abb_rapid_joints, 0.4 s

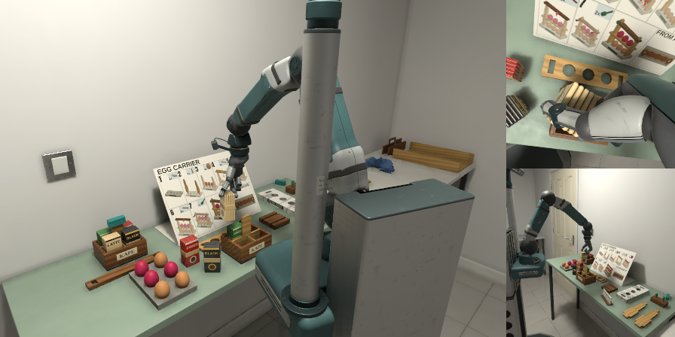R joints -15 18 110 52 22, 458 132 230, -60 8 -80, 79 -10 -60, 0, tips 69 40 112, 20 44 118, 5 40 64. Torso joints 721. Base. Camera -508 452 692, 88 -34 -34, -36 -93 0
MoveAbsJ [-14.7,18.4,109.9,51.8,21.9], vmax, fine, tool0;
g_MoveTo 0.0;
Set_thumb [69.2,40.1,112.1];
Set_index [20.2,44.0,118.4];
Set_middle [5.0,39.8,63.8];
Set_torso [721.5];
Set_base [0.0,0.0,0.0];

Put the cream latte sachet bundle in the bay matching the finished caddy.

MoveAbsJ [-14.4,10.7,123.8,45.6,56.8], vmax, fine, tool0;
Set_thumb [63.5,43.4,113.9];
Set_index [20.1,41.8,117.1];
Set_middle [5.0,39.6,63.3];
Set_base [0.1,0.0,0.0];
